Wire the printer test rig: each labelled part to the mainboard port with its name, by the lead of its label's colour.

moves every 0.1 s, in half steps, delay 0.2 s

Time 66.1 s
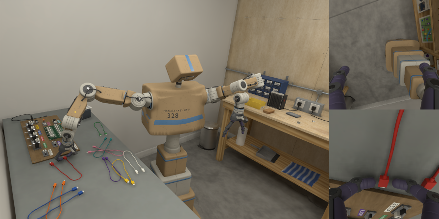C522 R357702524469593521443500418026t500479630i500521630e394600545 L616654545500600500408500462126t500575646i500426647e650579586

hold
R501496502498508500500
R504498501499516498500
R504498501497518497500
R502498500499518498500
R501496502498512500500
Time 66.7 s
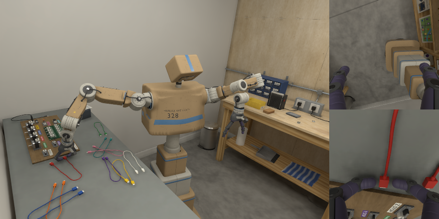C522 R358702523472593523436500423025t500479630i500521630e394601545 L616654545500600500408500462126t500575646i500426647e650579586

hold
hold
R501496502500500500500
hold
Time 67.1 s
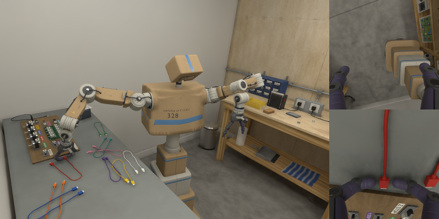C522 R358702523474594524432500426025t500479630i500521630e393602544 L616654545500600500408500462126t500575646i500426647e650579586

Rt500505500i500495500
hold
hold
Rt500503500i500495500
Ri500495500
